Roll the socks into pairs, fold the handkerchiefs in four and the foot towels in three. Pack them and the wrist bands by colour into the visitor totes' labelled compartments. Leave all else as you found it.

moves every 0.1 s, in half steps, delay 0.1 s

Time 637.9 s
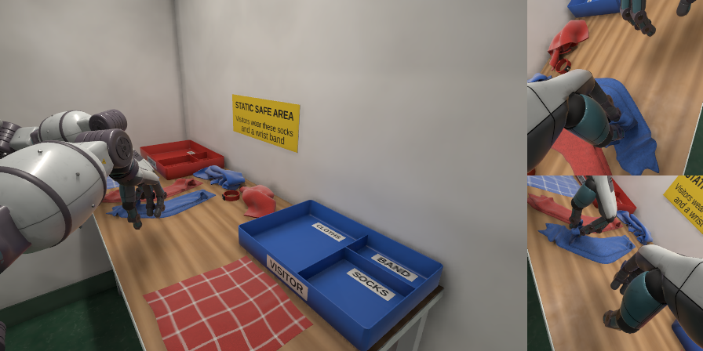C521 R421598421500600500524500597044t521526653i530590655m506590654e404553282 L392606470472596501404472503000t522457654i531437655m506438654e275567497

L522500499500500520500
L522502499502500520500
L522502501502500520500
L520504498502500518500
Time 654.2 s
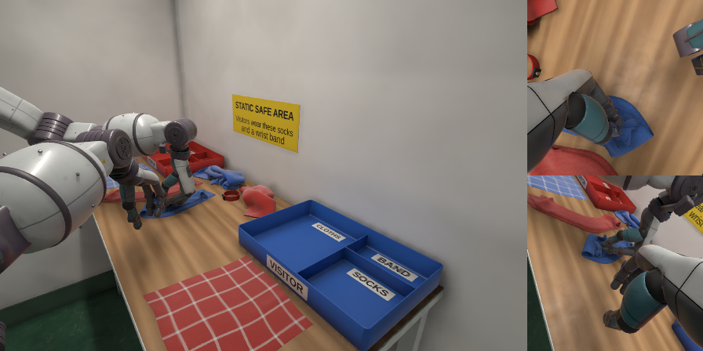C521 R421598421500600500524500597044t521526653i530590655m506590654e403553282 L416611470429570502430429502000t520450653i529440654m506437654e325557484

hold
hold
Lt504474489i499516493m500507496
Lt503491495i500501498m500496498
L500498498t501510500i499486501m500487500
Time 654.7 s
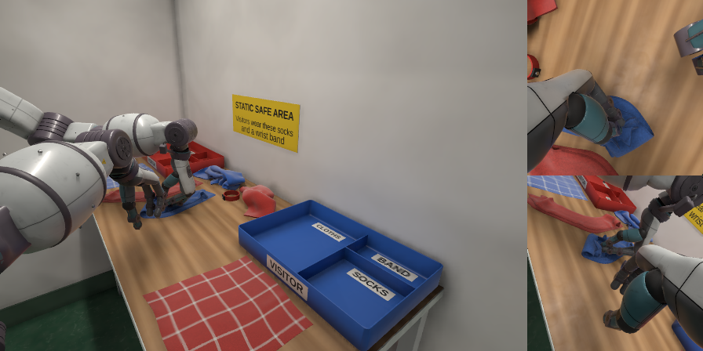C521 R421598421500600500524500597044t521526653i530590655m506590654e403553282 L416611470429570502430429502000t521449652i534441654m505436654e325557484

L500498498500500498500t500516501i497480501m501483500
Lt501516502i500488500
Lt500508501i499490500m500494501
Lm500496501
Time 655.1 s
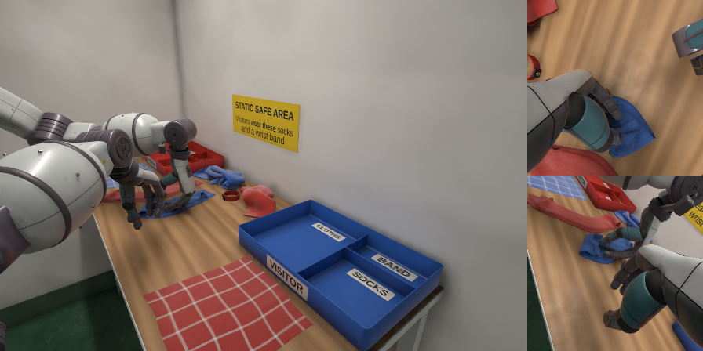C521 R421598421500600500524500597044t521526653i530590655m506590654e403553282 L416611469430571502429430502022t521464653i531423654m506421653e324558485

L500500498
Lm500497501
L500500500m499497501
Lm499497501
hold
Lm500496501
L508494501t500504500i500496500m500492501
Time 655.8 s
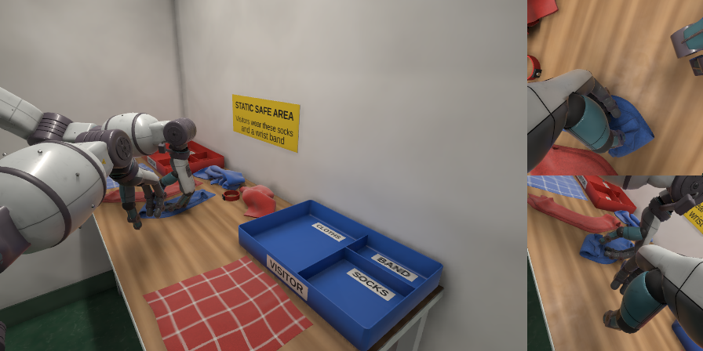C521 R421598421500600500524500597044t521526653i530590655m506590654e403553282 L416610469430571502429430502025t521465653i530419654m505420654e324558485

L520482500t500507500i500493500m500488501e521480507
L528470499500500498500t500510500i500490500m500484501e524466517
L526466499499500494500t500511500i500489500m501486500e515468522
L516464500500500486500t500511500i500489500m500492499
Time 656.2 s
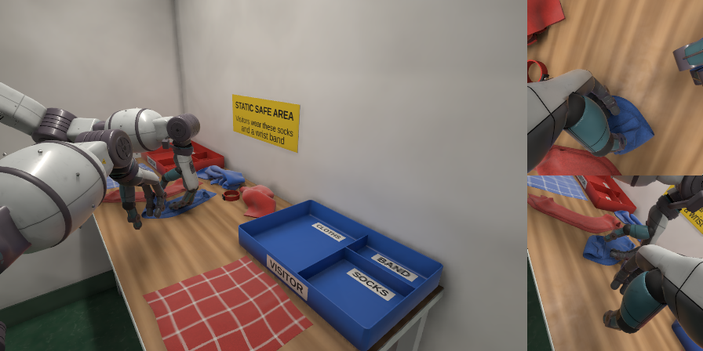C521 R421597421500600500524500597044t521526653i530590655m506590654e404553282 L421605469431572503428431502049t521475653i530409654m506403655e328552487

L500468500498500480500t500511500i500489500m500494499
L488472501499500476500t500511500i500490500m500494500
L480474502499500474500i500493500
L480476502497500471500
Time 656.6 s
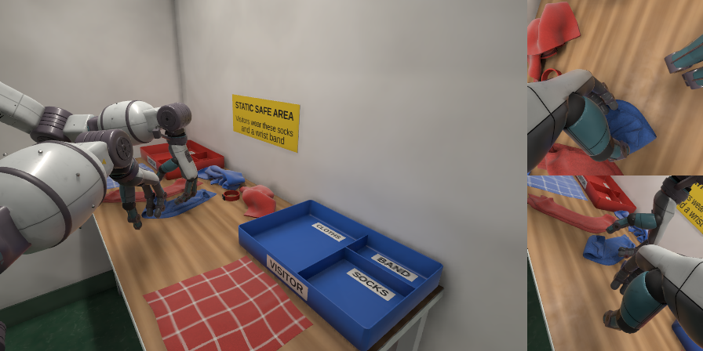C521 R421598421500600500524500597044t521526653i530590655m506590654e403553282 L420599469444583503417444503072t521488653i530396655m506395655e319555492

L480476502497500471500
L478478501497500471500
L476480501499498472500
L474486501499498474500
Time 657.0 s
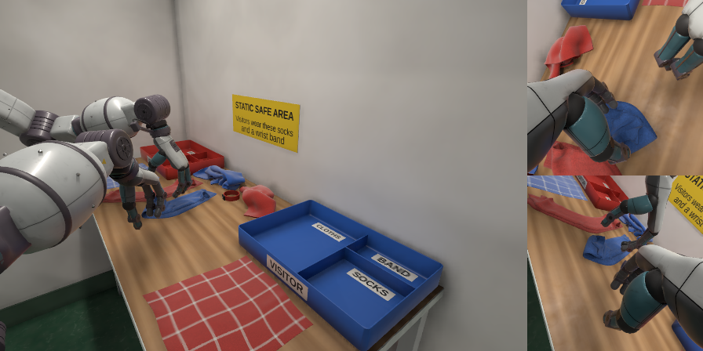C521 R421598421500600500524500597044t521526653i530590655m506590654e404553282 L416595469463593502407463503074t521489653i530395654m506395655e304559497

L472492501497500473500
L470496500497500471500
L469500502499500472500
L470500500499500472500
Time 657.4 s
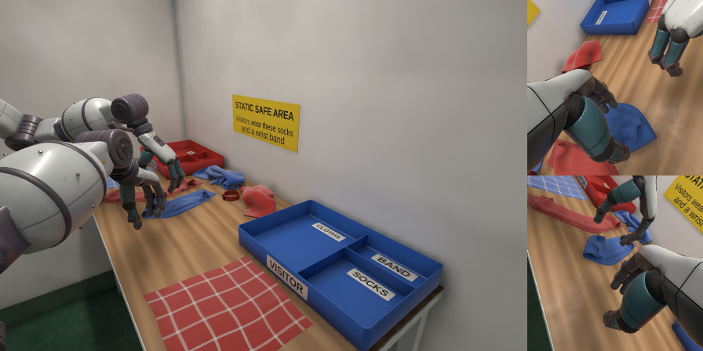C521 R421598421500600500524500597044t521526653i530590655m506590654e404553282 L411594469483599501402483503075t521489653i530395654m506395655e288563499

L470502500499500472500
L470502500497500473500
L472502501499500478500
L478502501498500482500
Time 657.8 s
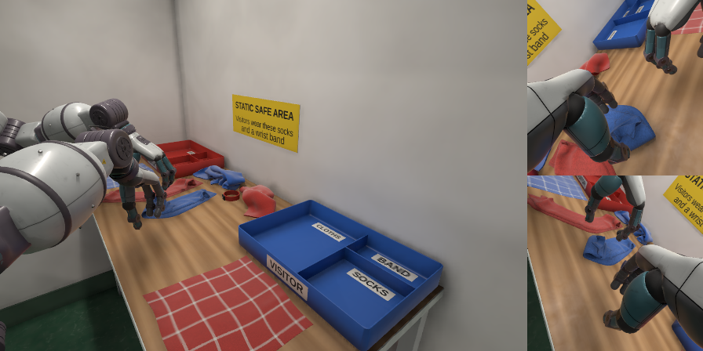C521 R421598421500600500524500597044t521526653i530590655m506590654e404553282 L406593469502600500400502503075t521489653i530395654m506395655e271565499

L484504502500500486500
L490502501499500490500
hold
hold
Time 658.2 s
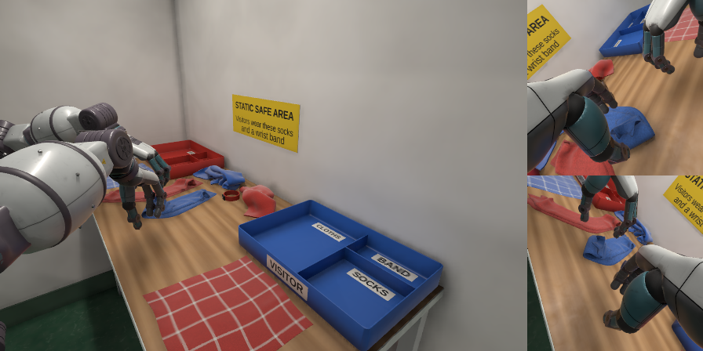C521 R421598421500600500524500597044t521526653i530590655m506590654e404553282 L404594470509600500400509503075t521489653i530395654m506395655e264566499

hold
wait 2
L502502500
hold
hold
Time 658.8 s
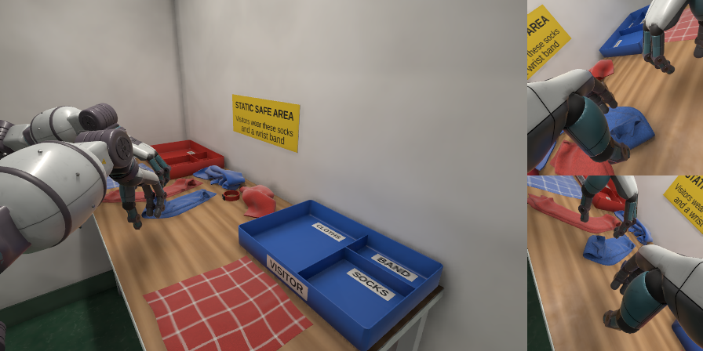C521 R421598421500600500524500597044t521526653i530590655m506590654e404553282 L404594469509600500400509503075t521489653i530395654m506395655e265566499

L500502500t501498500i500501500m500501500
L498506500500500496500t501495500i500504500m500504500
L496512500501500494500t500492500i500508500m500507500
L494520501499500490500t500490500i500510500m500510500
L496522502499500488500t500489500i500511500m500511500
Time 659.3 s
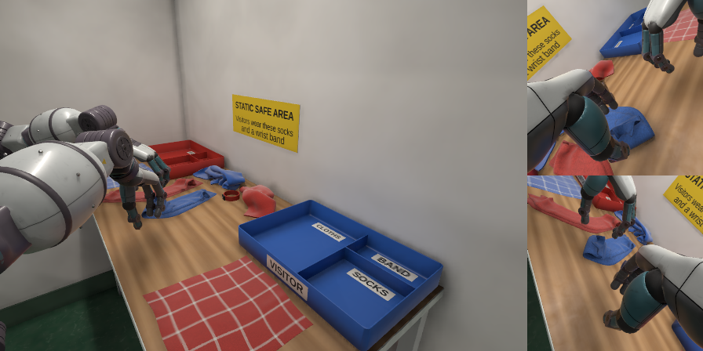C521 R421598421500600500524500597044t521526653i530590655m506590654e403553282 L404596469512599500401512503063t521483653i530401655m506400655e261567497

L494526501500500486500t500499500i500502500m500501500
L496526502500500486500t501489498i500508499m500504499
L494530501499500488500t500501500i500502500m500503500
L496530500499500490500t500498500i500503500m500505500
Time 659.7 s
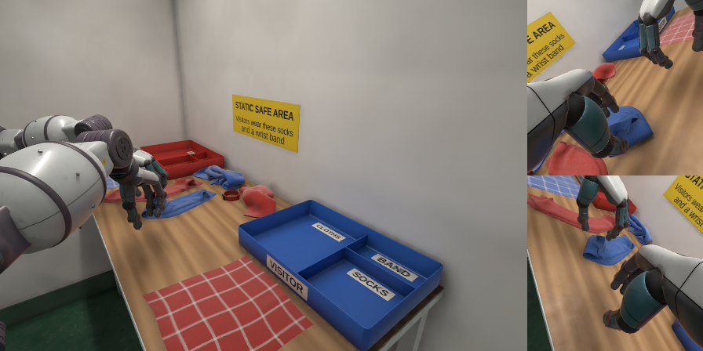C521 R421598421500600500524500597044t521526653i530590655m506590654e404553282 L403601470521598499402521504045t522473653i530410654m506407654e254569495

L498532500499500490500t500494500i500504500m500502500
L498532500501500492500t501482496i500511498m500505498
L498532500t500501500i500499500m500501500
L500530500500500498500t499507501
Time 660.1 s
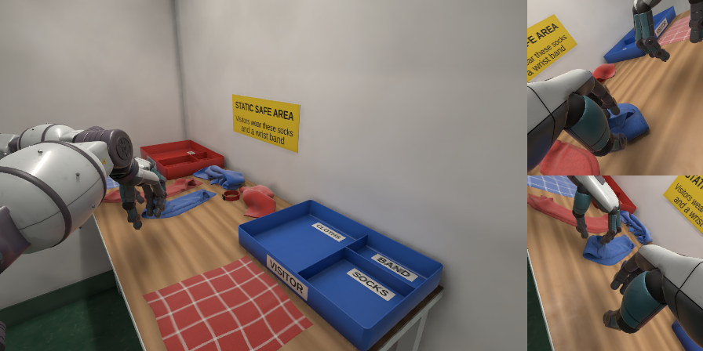C521 R421598421500600500524500597044t521526653i530590655m506590654e403553282 L403607470527596499404527504028t522463651i530417653m506412654e251571492

L500524498m500498501
L500518500
hold
hold
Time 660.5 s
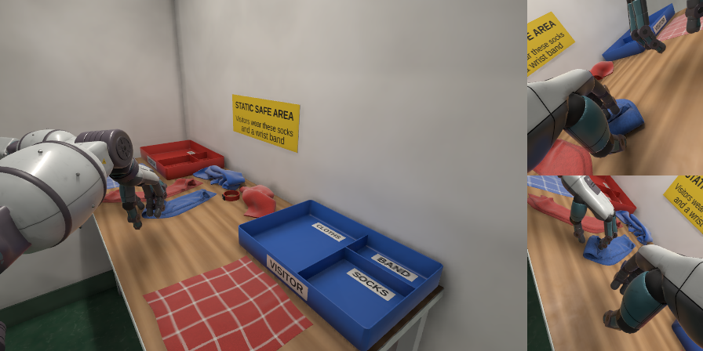C521 R421598421500600500524500597044t521526653i530590655m506590654e404553282 L403612470527596499404527504042t521473653i530411654m506411655e250571491

hold
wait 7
L502502500
L502504500
L502504500
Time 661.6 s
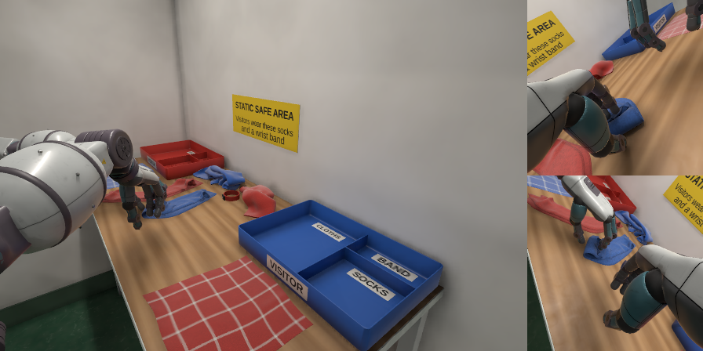C521 R421598421500600500524500597044t521526653i530590655m506590654e404553282 L403612470528596499404528504043t521473653i530411654m506411655e250571490

L502504500
hold
L500504500
L500504500
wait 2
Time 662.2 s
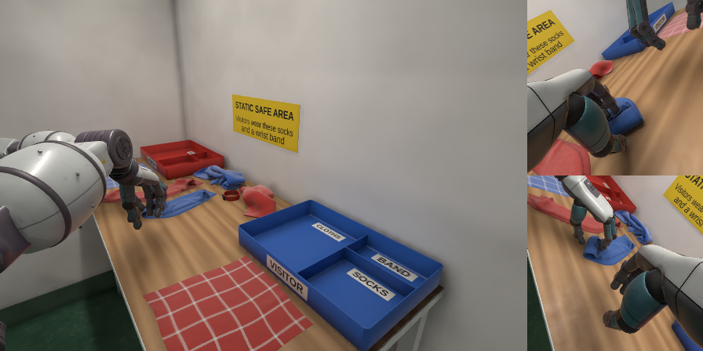C521 R421598421500600500524500597044t521526653i530590655m506590654e403553282 L403613470527596499404527504042t521473653i530411654m506411654e250572490

L502504500t500497500i500502500m500503500
Lt500495500i500504500m500505500
L504504498m500505500
Lt500496500i500504500m500505500
L504504500t500497500i500504500m500505500
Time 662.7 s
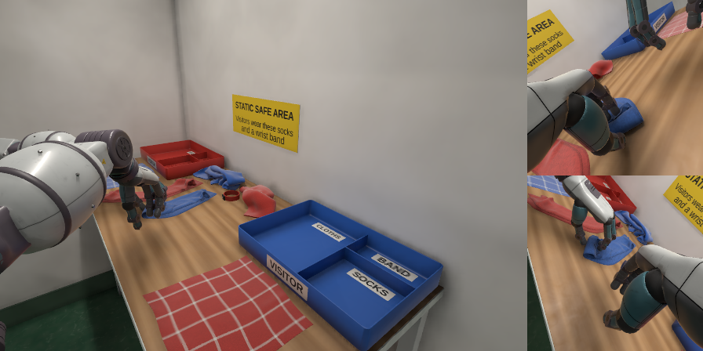C521 R421598421500600500524500597044t521526653i530590655m506590654e403553282 L404613470527596499404527504032t521468653i530415654m506416655e251572490

Lt500497500i500504500m500505500
L502502500t500497500i500504500m500505500
L504504498t500497500i500504500m500506499
Lt500496500i500504500m500506499
